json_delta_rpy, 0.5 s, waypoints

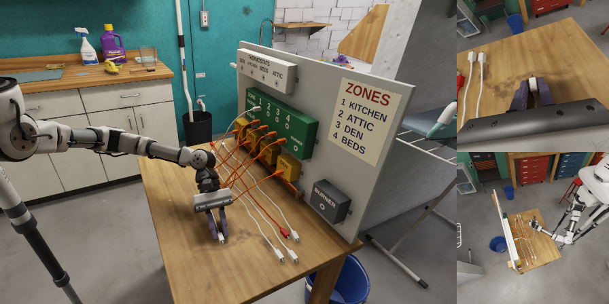R 665 -167 19, -6 -76 -65, -100 8 1, 22. Base. Camera 494 -615 585, 34 78 -52, 91 -40 0

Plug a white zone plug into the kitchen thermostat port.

{"arm": {"position": {"x": 0.0, "y": 0.6, "z": -2.0}, "rotation": {"roll": 0.0, "pitch": -0.1, "yaw": 0.2}, "grip": 0.00}, "base": {"forward": 0.4, "left": 0.0, "turn_left": 0.0}}
